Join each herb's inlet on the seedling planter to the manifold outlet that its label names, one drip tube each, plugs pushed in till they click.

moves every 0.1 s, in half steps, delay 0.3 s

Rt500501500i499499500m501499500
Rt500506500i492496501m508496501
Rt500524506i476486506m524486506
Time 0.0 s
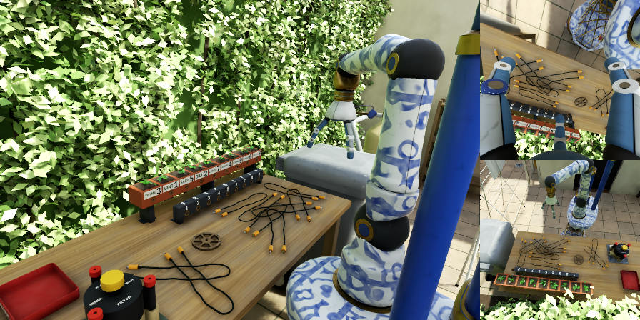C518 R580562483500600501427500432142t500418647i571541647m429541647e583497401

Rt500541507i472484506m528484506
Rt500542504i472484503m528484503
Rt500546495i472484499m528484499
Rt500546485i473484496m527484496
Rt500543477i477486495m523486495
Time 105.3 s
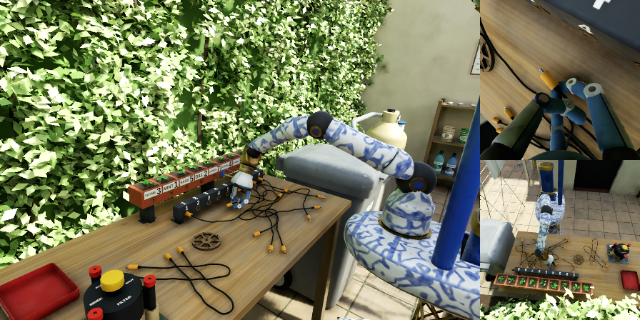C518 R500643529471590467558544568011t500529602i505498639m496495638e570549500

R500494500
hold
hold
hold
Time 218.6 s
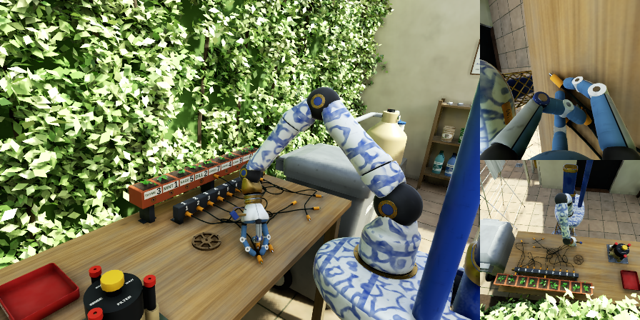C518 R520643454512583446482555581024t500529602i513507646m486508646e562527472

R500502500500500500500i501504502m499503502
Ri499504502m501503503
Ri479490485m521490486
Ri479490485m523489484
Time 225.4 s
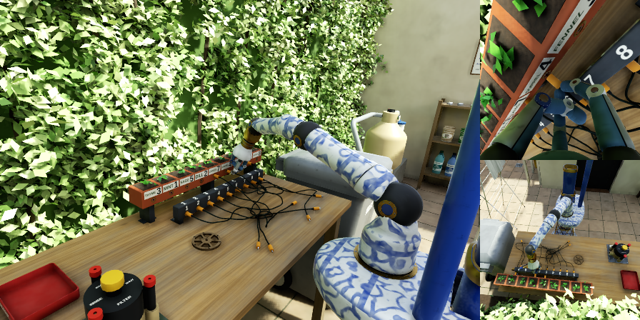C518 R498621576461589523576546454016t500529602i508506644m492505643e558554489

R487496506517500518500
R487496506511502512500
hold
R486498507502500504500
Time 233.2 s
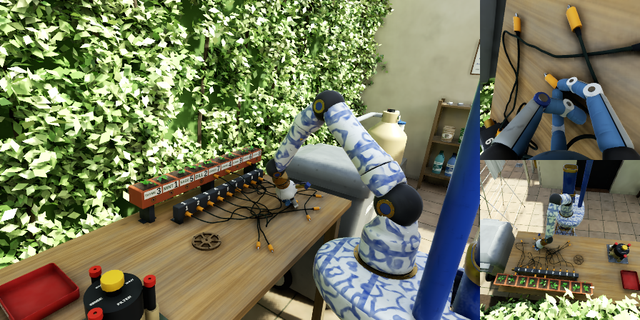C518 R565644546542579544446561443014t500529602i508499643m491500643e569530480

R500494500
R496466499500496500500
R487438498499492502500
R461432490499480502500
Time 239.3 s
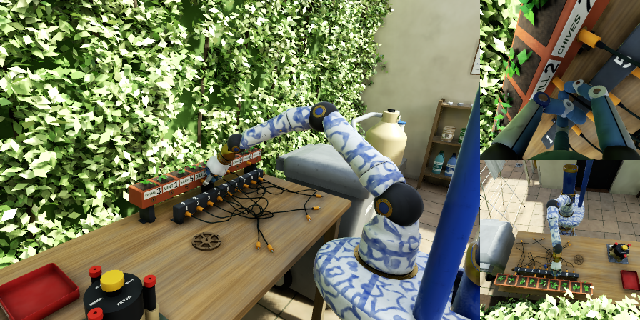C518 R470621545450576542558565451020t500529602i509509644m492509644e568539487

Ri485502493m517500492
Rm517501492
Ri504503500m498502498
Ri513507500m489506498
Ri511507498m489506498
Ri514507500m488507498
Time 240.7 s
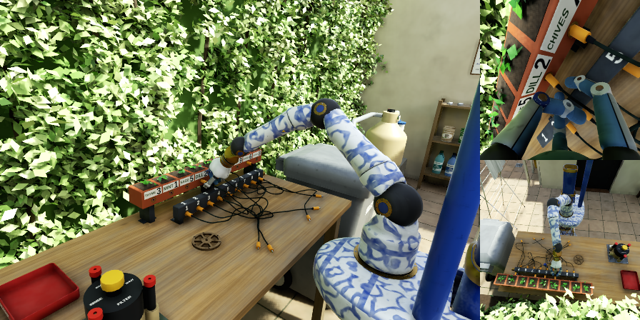C518 R473622543450575542558566451026t500529602i516508646m486508645e568536485

R525486481500502500500
R554474462500510500500
R580478460499526497500
R593490469498542496500
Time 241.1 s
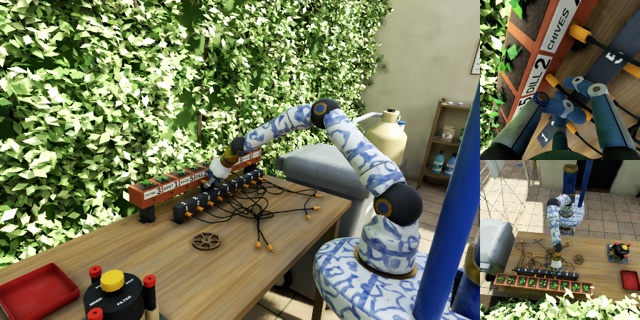C518 R473622543450575542558566451024t500529602i514508647m486507647e568536485

R598496479497556498500
R600502488498564499500
R595508494499568497500
R593510498498570496500e496494488
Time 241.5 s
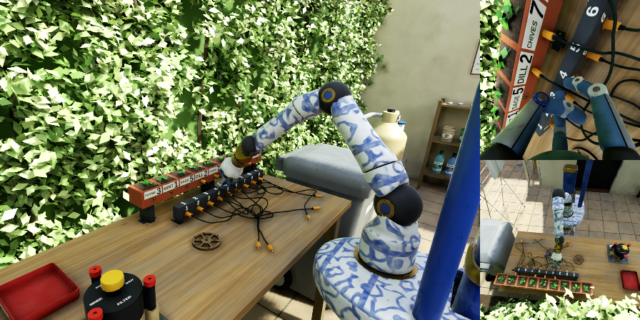C518 R489618536458576550548565441024t500529602i513508647m487507647e569521470

R590512498498572496500
R589512500498574496500
R588512499497574498500
R589512500498574499500
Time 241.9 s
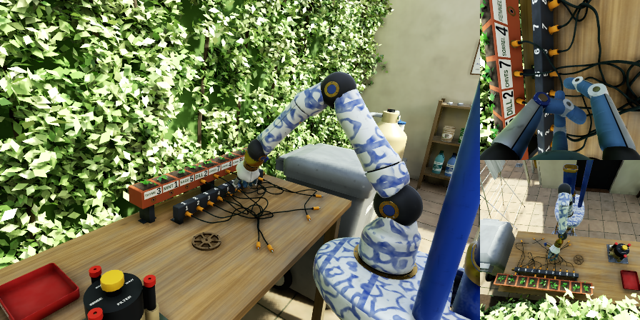C518 R511619535487576563514564425024t500529602i513508647m487507647e568516462

R588512501498574499500
R590512502497574498500
R593512502497572498500
R594514500498570499500
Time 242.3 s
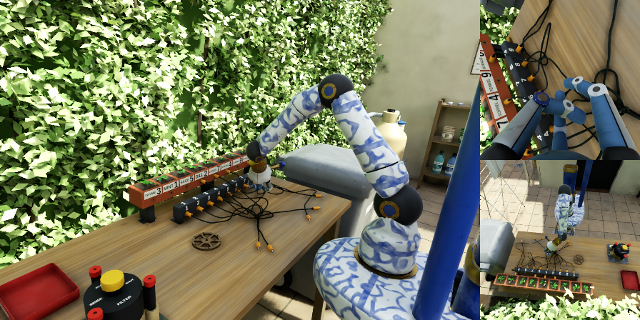C518 R531621535521578559472563428024t500529602i513508647m487507647e566517463

R595516501498566499500
R597518503498560499500
R592524504500550500500
R580528503500538500500
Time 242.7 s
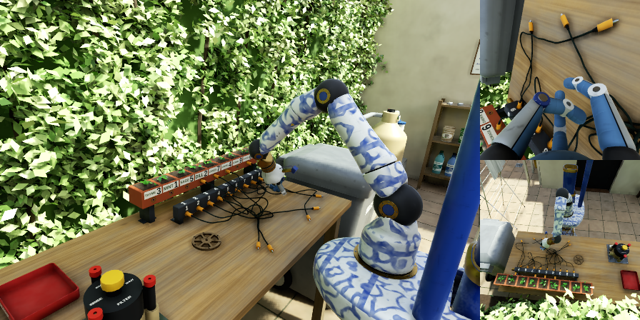C518 R552624535549578539438562452024t500529602i513508647m487507647e566521468

R557536502499522502500
R535538502500510500500
R516524501
hold
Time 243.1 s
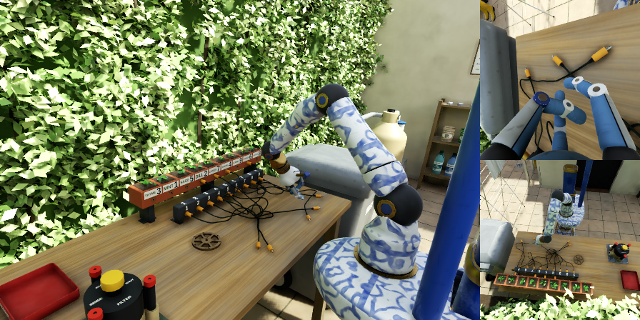C518 R572629535559579517424562478024t500529602i513508647m487507647e569525475

hold
hold
hold
R516514501500498500500
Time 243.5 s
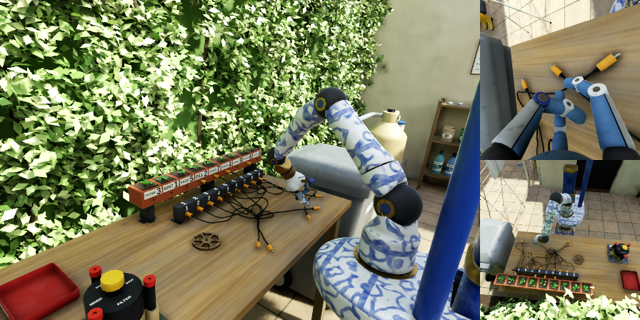C518 R577635535560579515424562482024t500529602i513508647m487507647e570527478

R529528503
R531534504499498497500
R527534503
R519528503500498500500
R513522502
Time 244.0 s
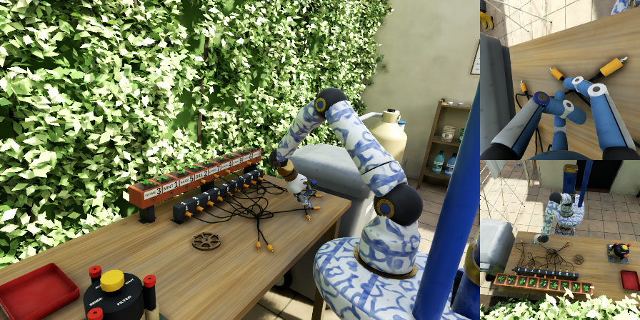C518 R580638536560579515424562481024t500529602i513508647m487507647e570528479

R506512502
R503508499i501504501m499504501
R503506499i503507503m497507503
Ri504511504m496511504
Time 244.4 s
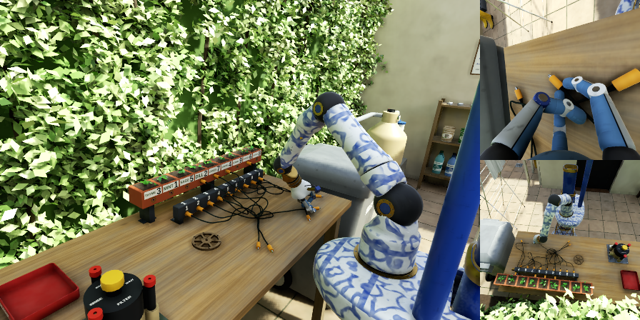C518 R585644537561578516425563480021t500529602i513505646m487505646e570531482

Ri491501499m510501499
Ri479492486m521493486
hold
Ri483495488m517496488
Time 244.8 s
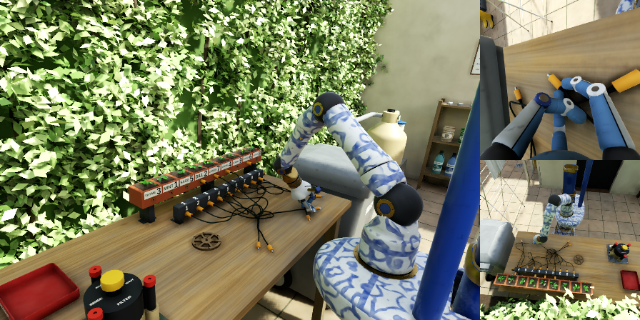C518 R585644537561578516425563480020t500529602i512505645m488505645e569531482

Ri484499491m515499491
Ri485501492m516501492
hold
hold
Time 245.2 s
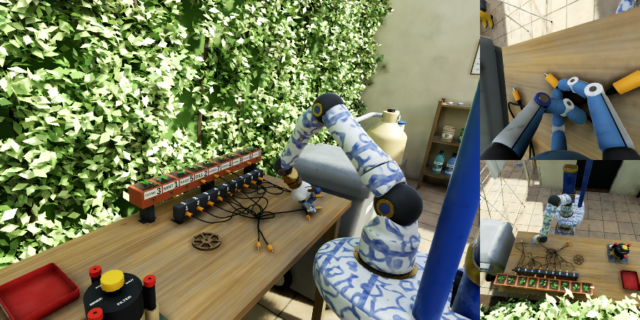C518 R585645537561578516425563480015t500529602i508500642m491500642e569532482

hold
hold
hold
hold
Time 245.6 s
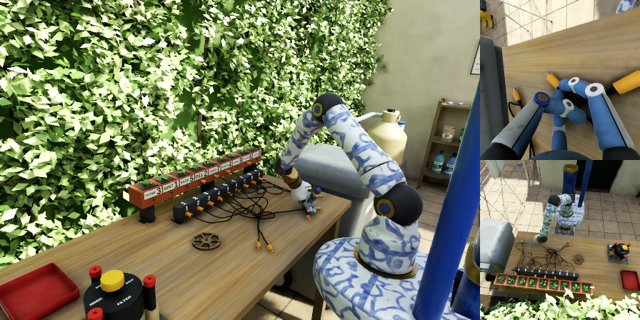C518 R585645537561578516425563480015t500529602i509502643m492502643e569532482

R494464498500496500500
R482428498500490500500
R452424489500478500500
R422440484500464500500
R402458480500454500500
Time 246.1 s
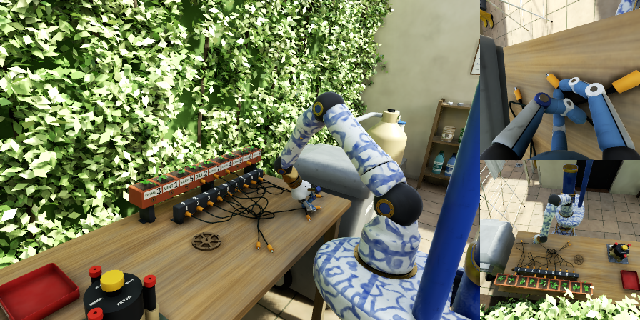C518 R584642537560578517425563479015t500529602i509502643m492502643e570529481

R396474479499448502500
R396484479499444502500
R396488479499440502500
R398490480499438502500
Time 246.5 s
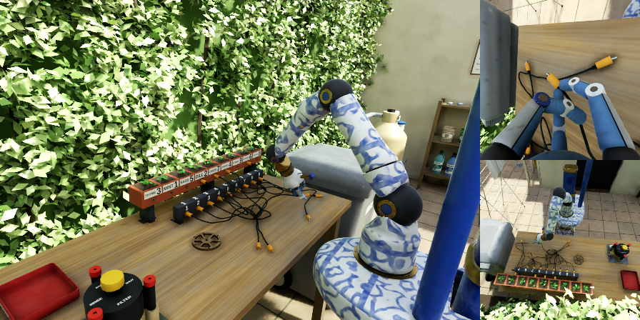C518 R569628534554578531432562461015t500529602i509502643m492502643e570520470

R400490481499436502500
R401490479499434502500e502488482
R401490479499434502500
R404490481499434502500
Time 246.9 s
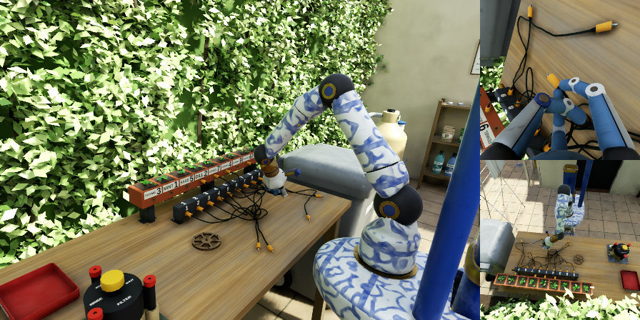C518 R545625529534579551456561434015t500529602i509502643m492502643e567516462

R401490482499434502500
R401488482499434502500
R400488484499434502500
R399490485499438502500
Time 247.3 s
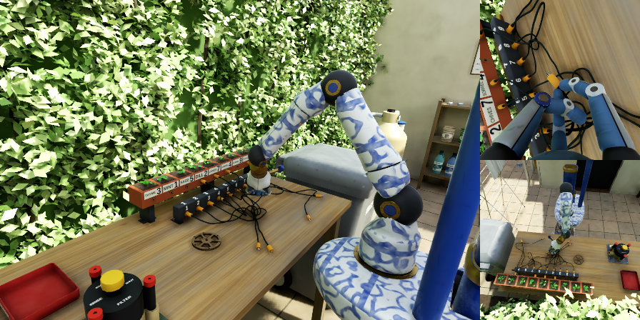C518 R522623525505580560494560421015t500529602i509502643m492502643e567514458

R397490489499440502500
R395492492499444502500
R395494499499450502500
R401500508499458502500
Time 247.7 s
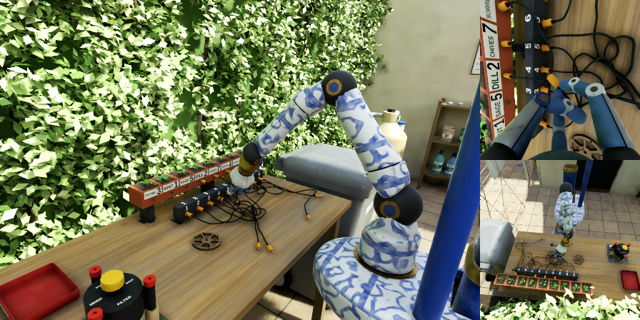C518 R499621520477580555533560427015t500529602i509502643m492502643e567515460

R410506519499468502500
R431512528499480502500
R452516533
R476510522
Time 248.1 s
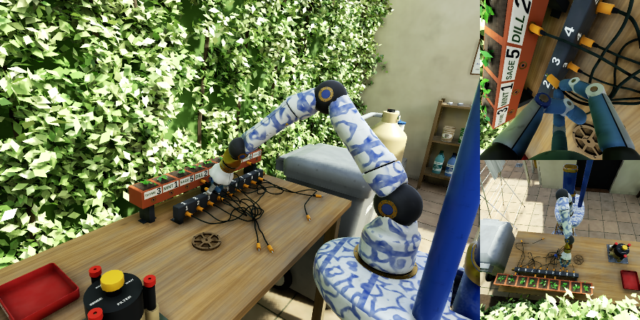C518 R475620518458581541558559444015t500529602i509502643m492502643e564523470

R494504508501500503500
hold
hold
hold
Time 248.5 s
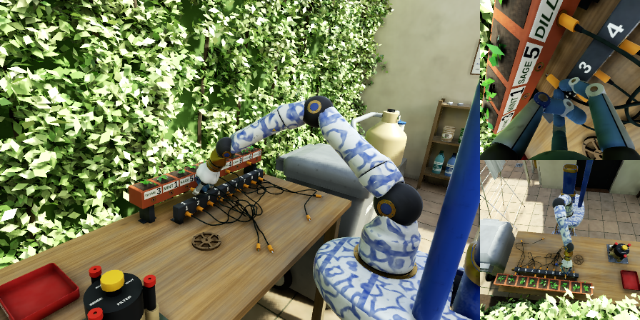C518 R463623523455581537563558449015t500529602i509502643m492502643e560534478

hold
R496496507501500503500
R491494511502502504500
R491496511
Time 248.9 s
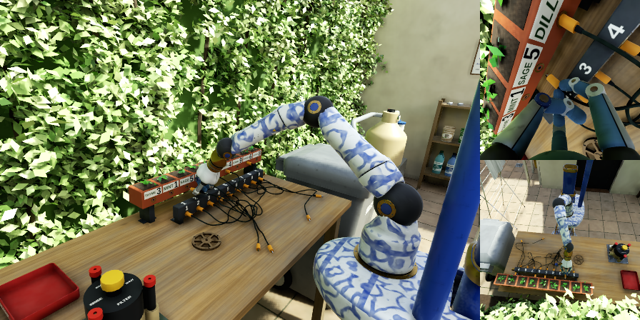C518 R464623524454581537563559449015t500529602i509502643m492502643e561534478

R490498508502502501500
R491500511
R489500509
R490500508
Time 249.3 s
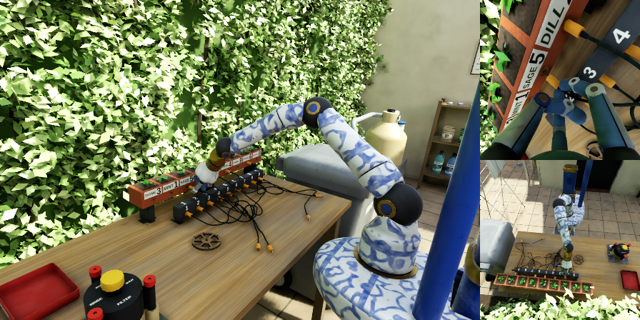C518 R462622526453580538561561449015t500529602i509502643m492503643e560535478

R493496507
R494498506
hold
hold
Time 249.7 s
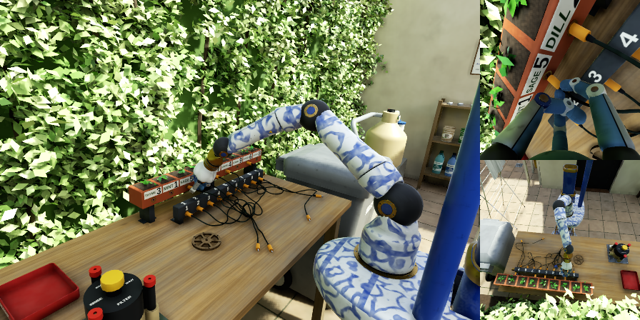C518 R460622527453579539561561449016t500529602i509504643m492505643e558537479

hold
hold
R493498507506500506500
R489496509508500510500
R484494509504500508500
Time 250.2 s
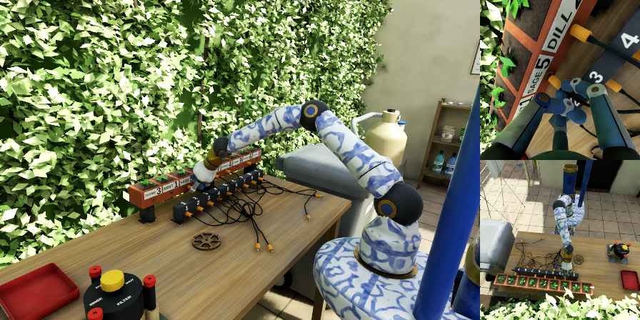C518 R460622527453579539561561449017t500529602i509505643m492506643e558537479

R481494511502500504500
R478496514
R477496516
R475496519
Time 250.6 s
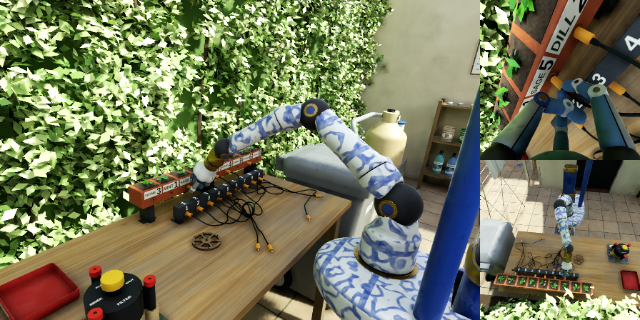C518 R459621528450576541558565451020t500529602i510508644m493509644e558536477

R474496521
R475496519
R474496521
R474498521
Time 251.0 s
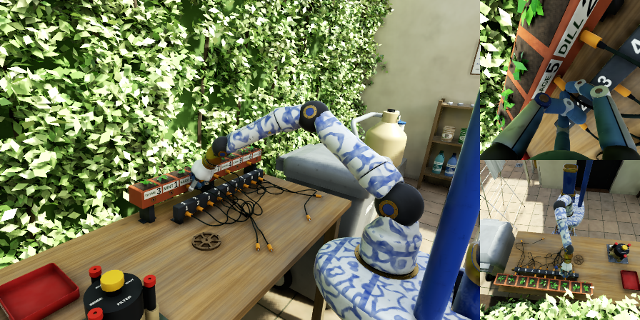C518 R457620529450576541559564451025t500529602i510514644m492514644e557538479

R475498519
hold
R480502515
R493508507
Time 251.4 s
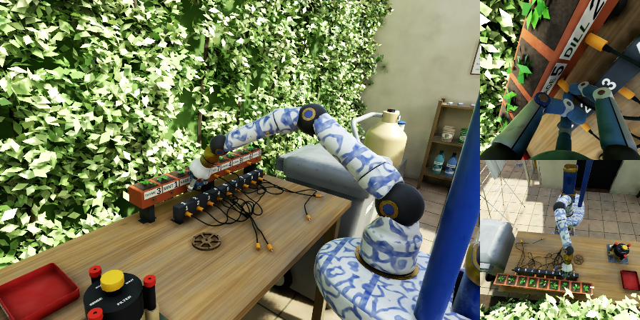C518 R455619530451577541559564451033t500529602i510521645m493521644e556540479

R504514498
R513516492
R517514490
R512508493i484493491m515493491
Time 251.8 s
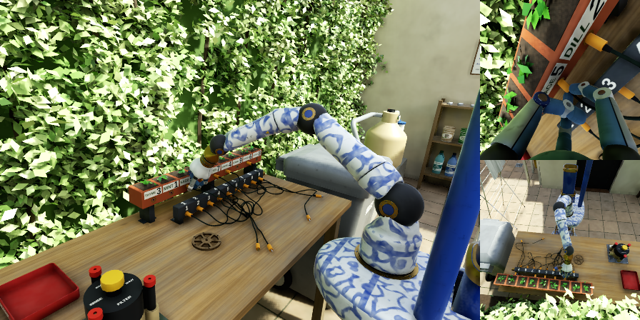C518 R456619530451577541559564451031t500529602i510519645m492519644e557539479

R507502497i485499492m516499492
Ri486501493
hold
Ri503503499m498502499
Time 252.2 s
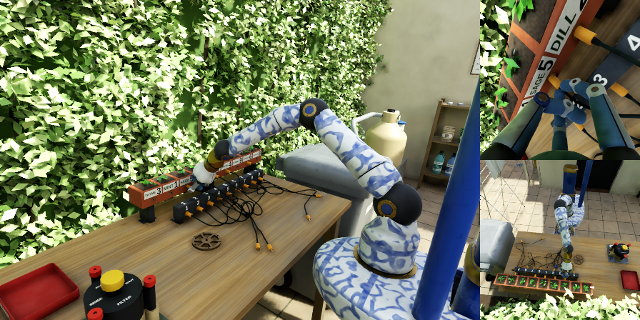C518 R458622528449576542558566452016t500529602i509504643m491504643e557535477

Ri511507498m489506498
hold
Ri512506499m489507498
Ri502501503m498502502
Ri496498504m503499504
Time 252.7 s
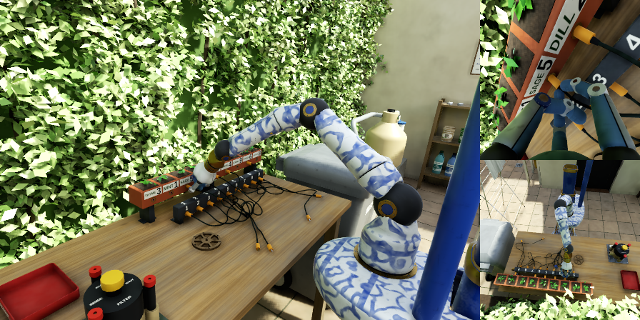C518 R459622528449575542558566452019t500529602i511505642m489505643e557535477

Ri492496503m507497503
Ri495498503m505498503
Ri497499502
hold
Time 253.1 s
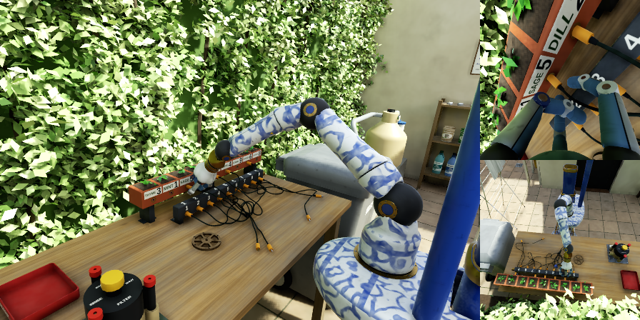C518 R459622528449575542558566452032t500529602i519510644m481510643e558535476

hold
hold
hold
R524486482501492506500
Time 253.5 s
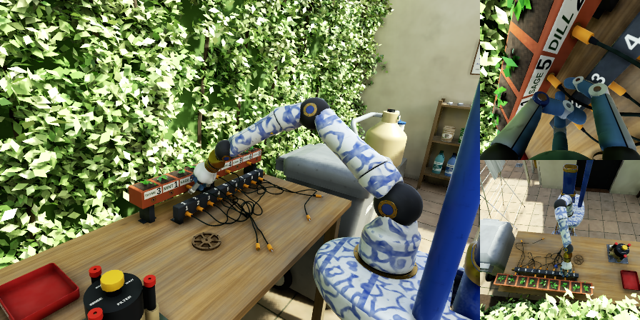C518 R459622528449575542558566452025t500529602i514508647m486508646e558535477

R550476461502482511500
R567478451499462516500
R571490451497442519500e560452490
R572500454494432520500e559478516
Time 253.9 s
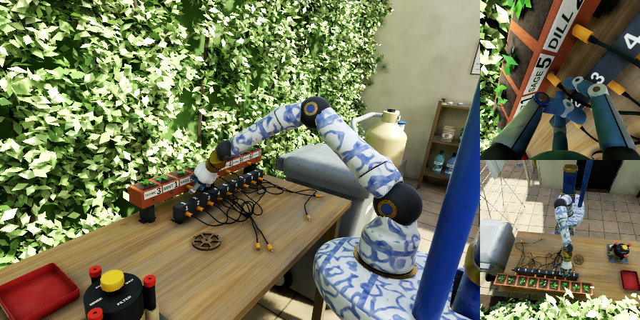C518 R461621526447574541558567453024t500529602i513508647m486508646e559532475

R569506455491426520500e554504541
R564510459489422517500
R562512462489420512500
R561512464492420509500
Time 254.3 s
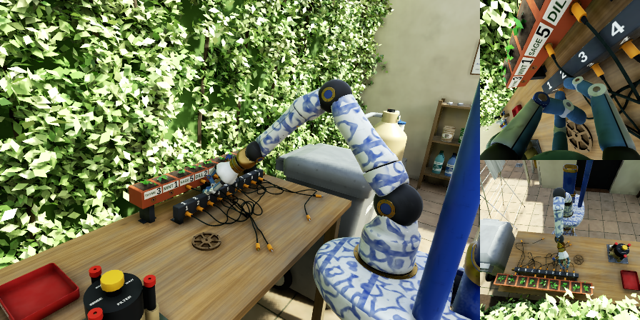C518 R475617516426566516562575476024t500529602i513508647m486508646e571521472

R561514464491420506500
R559514462494418501500
R559516462501420498500
R559514458507422497500
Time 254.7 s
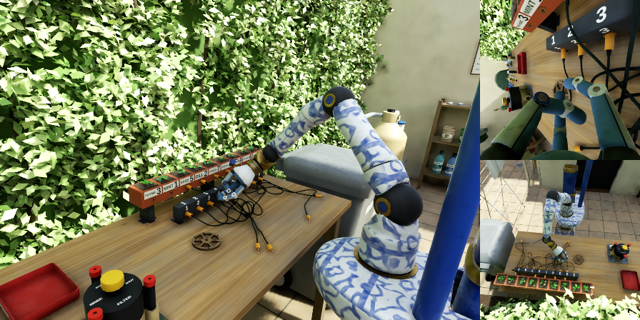C518 R489619506426558467559580507024t500529602i513508647m486508646e576528482

R562514455514426497500
R564518451523432498500
R565520447528438502500
R559524448530448506500
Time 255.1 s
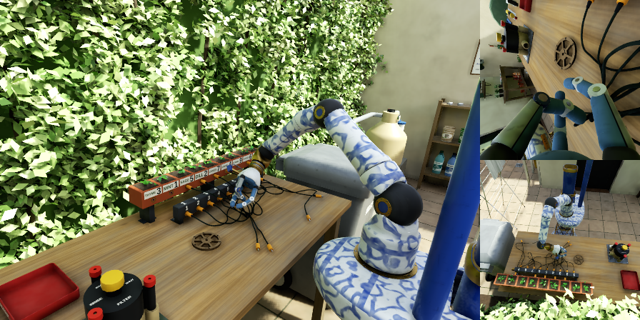C518 R503622496458559431546579540024t500529602i513508647m486508646e572537488

R551530452526462508500
R535536463517478507500
R517538475511492505500
R506524487
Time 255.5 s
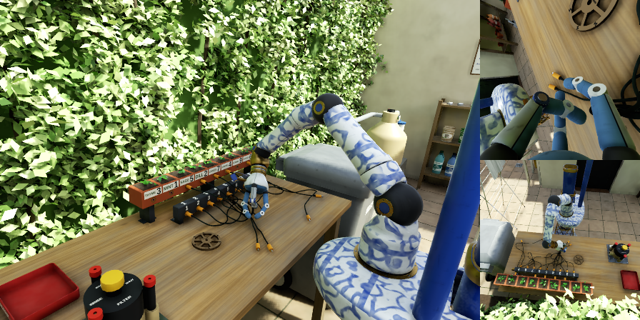C518 R518627485489573432520568570024t500529602i513508647m486508646e569531481

R502506497503500499500
R500500500
hold
hold
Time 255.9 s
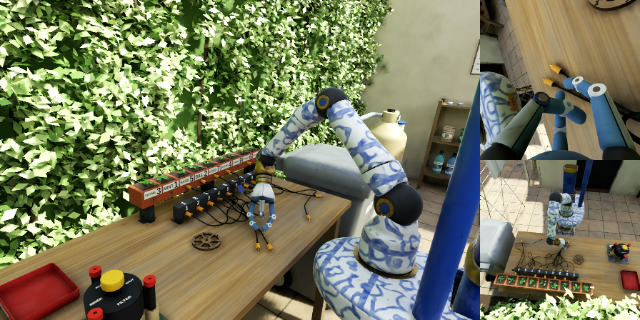C518 R523635479492578438510562578024t500529602i513508647m486508646e570527479

hold
R494512484504490501500
R488524468509480501500
R486528464510480499500
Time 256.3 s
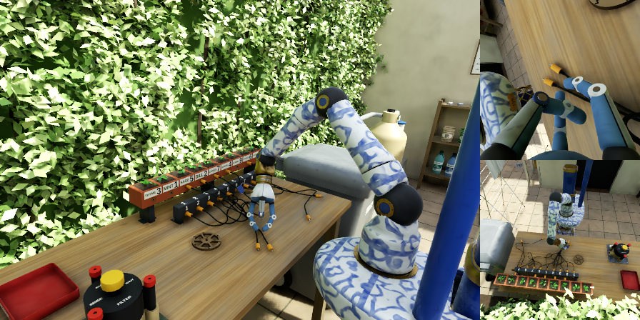C518 R523635479492579439511562578024t500529602i513508647m486508646e570527478

R488530468507484500500
R493530478503490499500
R497524486
R499514494
